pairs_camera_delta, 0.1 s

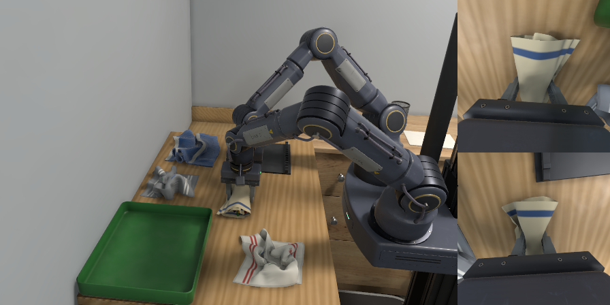R 48 95 1337, -2 89 46, 99 8 -11, 28. L 36 135 1253, 1 78 63, -99 -8 11, 56. Base. Camera 706, 2 -89 -46

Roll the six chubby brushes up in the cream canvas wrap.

R: position x=+0 y=+0 z=+0 grip=-2 | L: position x=-1 y=+1 z=+0 rotation rx=+0.2 ry=+0.0 rz=-0.1 grip=-3 | base forward=+0 left=+0 turn_left=+0.0
